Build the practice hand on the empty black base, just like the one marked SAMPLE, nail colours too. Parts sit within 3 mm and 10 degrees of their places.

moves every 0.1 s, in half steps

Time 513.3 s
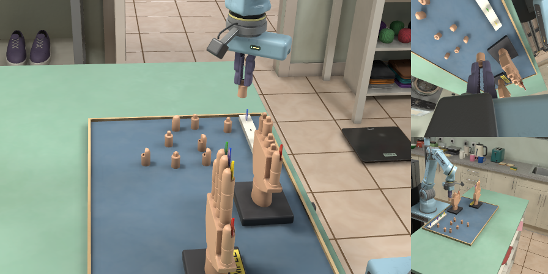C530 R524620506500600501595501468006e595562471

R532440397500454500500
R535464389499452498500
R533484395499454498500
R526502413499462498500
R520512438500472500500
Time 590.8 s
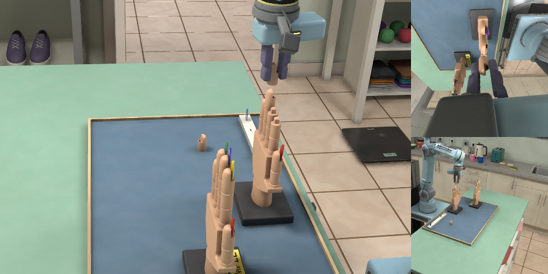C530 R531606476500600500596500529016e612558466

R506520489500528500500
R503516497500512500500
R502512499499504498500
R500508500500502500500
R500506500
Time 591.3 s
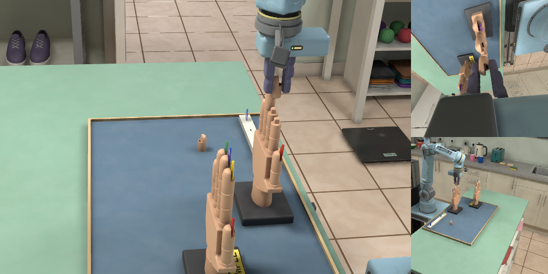C530 R532609474500600500599500515016e613558466

hold
R500500500
hold
hold
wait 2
R500508500
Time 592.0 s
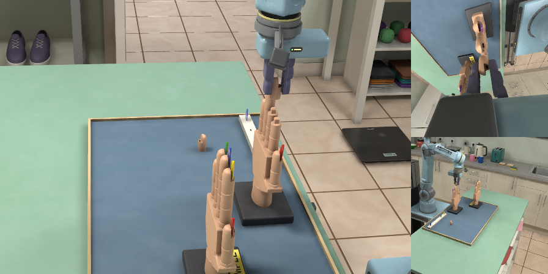C530 R532610474500600500599500515016e613558466

R500518500
R500520500
R500516500
R500514500
R500514500
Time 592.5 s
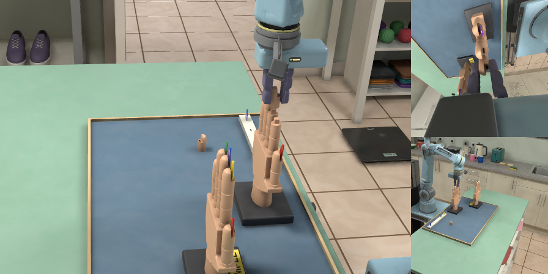C530 R532614474500600500599500515016e613558466

R500514500
R498514501
R498510501
hold
hold
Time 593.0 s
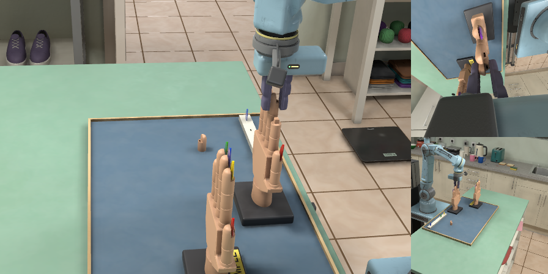C530 R532617474500600500599500515016e612558466

hold
R500502500500500500510
R500502500500500500507
hold
hold
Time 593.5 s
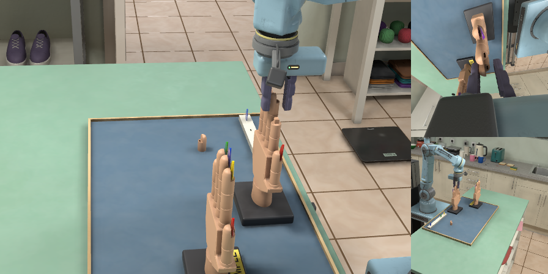C530 R531617474500600500599500515023e612558466

hold
hold
R497490499
R497480499
R497464499
R498454501500498500500
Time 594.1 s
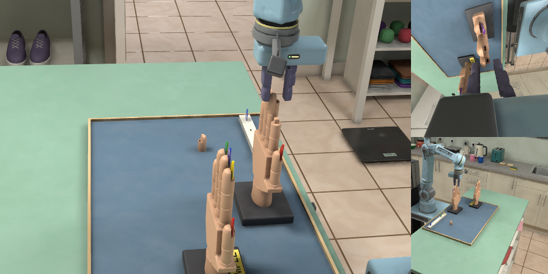C530 R531611474500600500599500516023e612558466

R496466506500488500500
R493484514500474500500
R487494526500452500500
R485498535500434500500
R482500541500424500500
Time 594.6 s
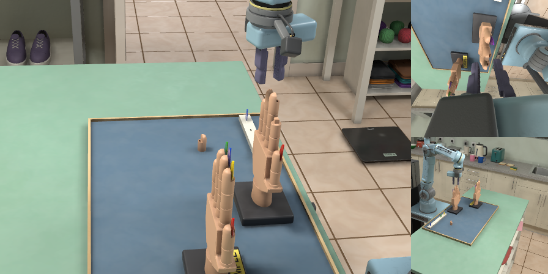C530 R528607480500600500584500554023e609559466

R481500544500418500503
R480500542500416500503
R481500544498414501500
R478502543498416501500
R479504545501416502500
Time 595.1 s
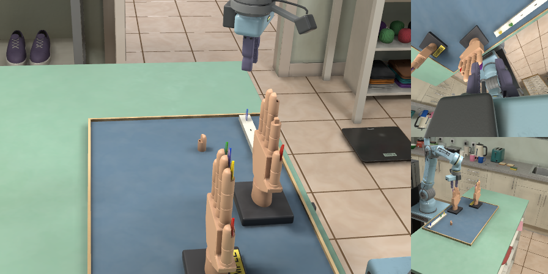C530 R523608492500600500523500597026e601560467

R481506544501416502500
R480516547501412502500
R478534548501406502500
R477560550500402500500
R478580552500402500500
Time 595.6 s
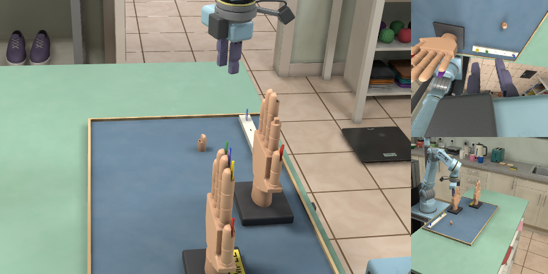C530 R517617505501600500441500581026e592563471

R476598553500400500500e456518520
R476604553501398502500
R476606553499400503500
R478604552499406503500
R482592543501420502500
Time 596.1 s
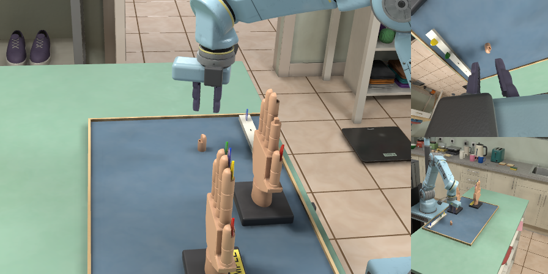C530 R511645519500600500400500504026e580569480

R486570531501440502500
R491544519501460502500
R494524511500478500500
R497510503500490500500
R499504503500496500500
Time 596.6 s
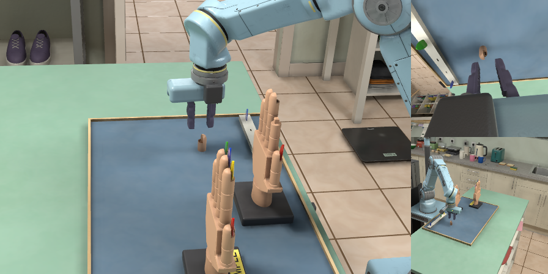C530 R509654523500600500403500477026e575572485

hold
hold
hold
R502510504500494500500
R502522505500490500500
R502534505500492500500
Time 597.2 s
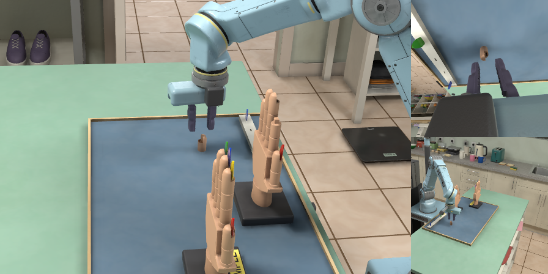C530 R509656524500600500404500473026e574573486

R500540500
R500538500
R500528500
R499516498
R497508497
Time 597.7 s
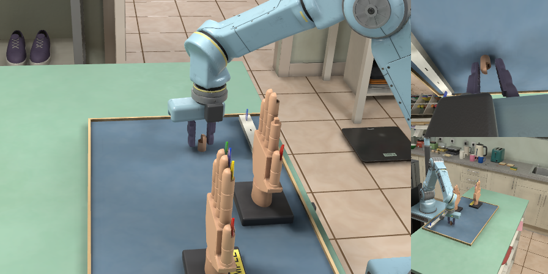C530 R510664524500600500404500471026e572575488

hold
R498500501
R498500501500500500474
hold
hold
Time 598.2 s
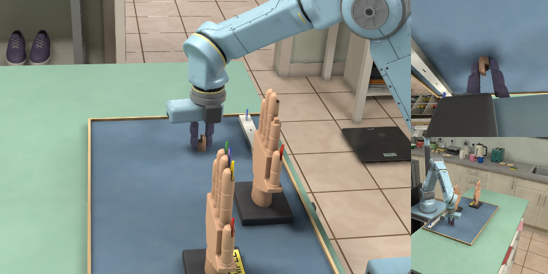C530 R509665524500600500404500471017e571575488

hold
hold
hold
R502496499
R502490499500502500500
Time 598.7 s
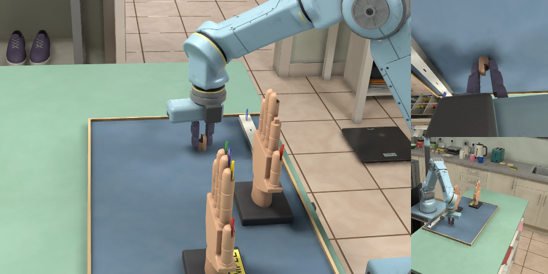C530 R509664524500600500404500472016e571575488

R503476497500508500500
R504458489500520500500
R511434475500540500500
R516414462500562500500
R521400451500582500500
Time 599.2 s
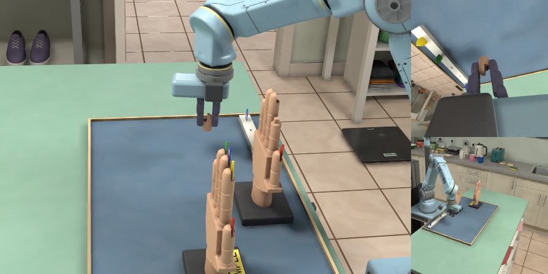C530 R512648518500600500400500509016e578570482

R524394443499596498500
R525392440499600498500
R526396442501598497500
R526398442501598497500
R526402442499600498500
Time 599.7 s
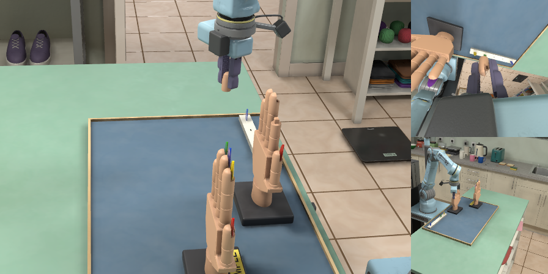C530 R519619502500600500446500584016e592563471

R524416443499598498500
R523432444499596498500
R522454446499590498500
R521472449499588498500
R520486451502582499500
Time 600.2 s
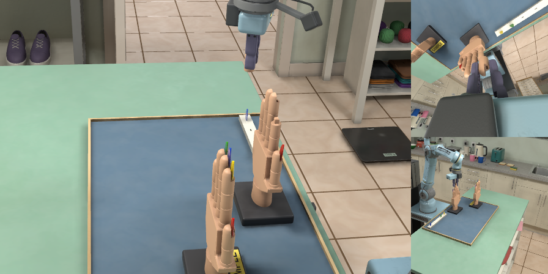C530 R525605487500600500529500596016e602560467

R520496451502580499500
R520500453499580498500
R519500454499580498500
R519500454500580500500
R521500455500578500500
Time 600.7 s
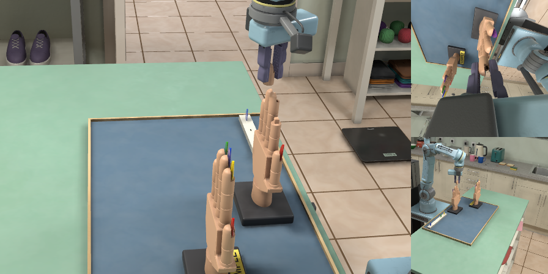C530 R529605476500600501583500556016e610559466

R517500461500568500500
R513504470500552500500
R508520483499532498500
R503530492499516498500
R500526496
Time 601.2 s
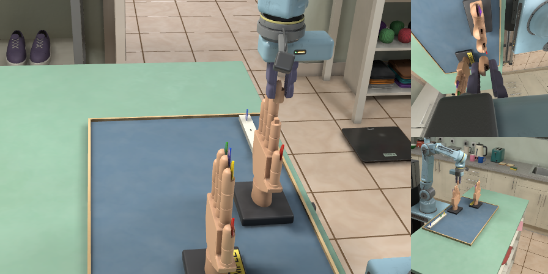C530 R532609469501600500598499517016e613558466

R502516499
R500510500
R500506500
R500504500
hold
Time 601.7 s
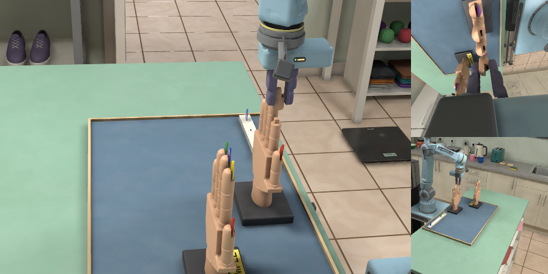C530 R532612469501600500598499518016e614558466

hold
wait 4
R500508500
R500516500
R500520500501502502500
R500518500
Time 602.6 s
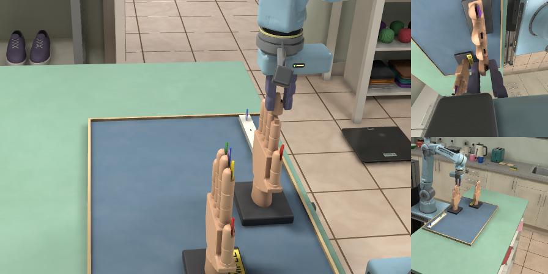C530 R532614469500600501599500517016e614558466

R500514500
R500512500
R500512500
R500512500
R500508500
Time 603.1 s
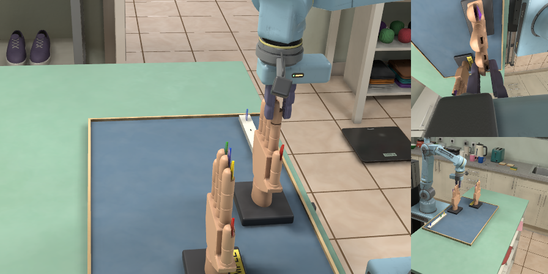C530 R532618469500600501599500517016e614558466

R500504500
hold
hold
R500502500499500498510
R500502500499500498507
hold
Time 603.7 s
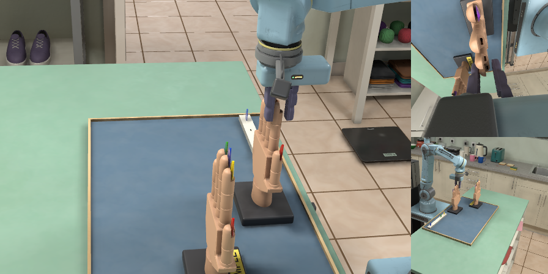C530 R532619469501600500599499517023e613558465

hold
hold
hold
R497490499
R496476500
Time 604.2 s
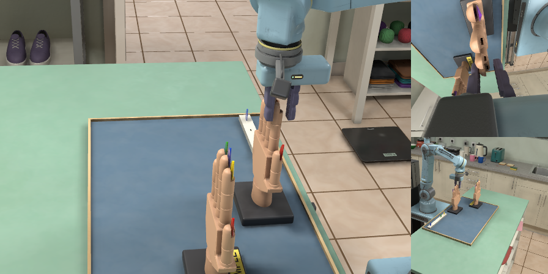C530 R532618469500600500599499517023e613558465

R496458502500498500500
R499448503500496500500
R502458508498484501500
R501478517498466501500
R503492531500444500500
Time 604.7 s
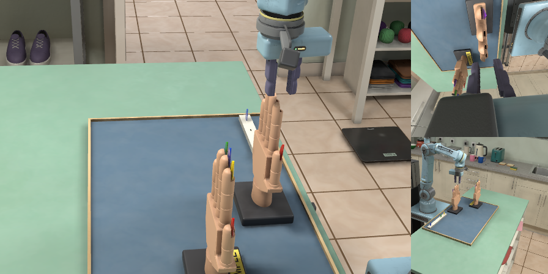C530 R532608471500600500595500530023e613558466

R504498542501426502490
R506500546501418502500
R505500548500414500500
R503500545500414500500
R504500547500416500500
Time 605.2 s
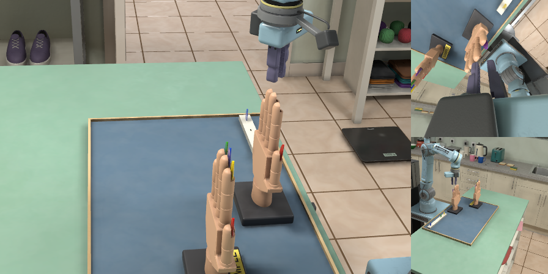C530 R533608483500600500550500587013e613558467

R505502544501418502500
R506510546501416502500
R506518548500412500500
R505532548500410500500
R503556549500408500500
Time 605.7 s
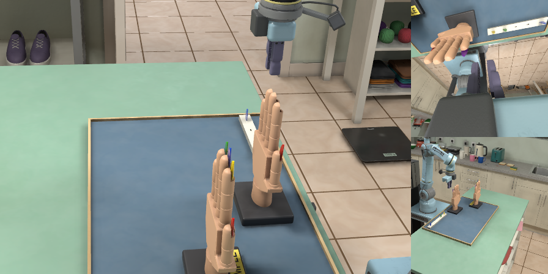C530 R535612495500600500473500596013e611559468

R505574550501408502500
R505588550501406502500
R506596552500406500500
R504596551500410500500
R505596548501410502500
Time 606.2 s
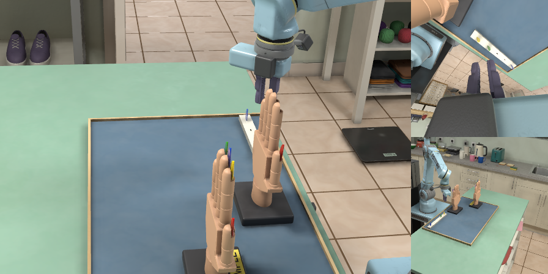C530 R536635509501600500409501542013e604560470

R505588544501418502500e454512510
R503572536501434502500
R503550525500454500500
R503532516500470500500
R500518509500484500500
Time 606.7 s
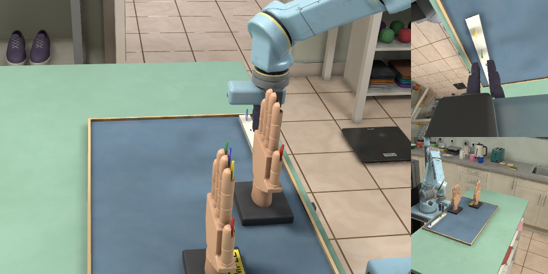C530 R537652517501600500401501489013e594563473

R500510504501492502500
hold
R500500500500498500500
R500500500
hold
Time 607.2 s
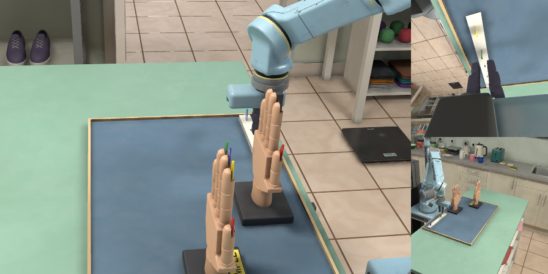C530 R537654518500600500401500485013e593563474

hold
hold
R498510505
R497520508
R496530506
R498532501
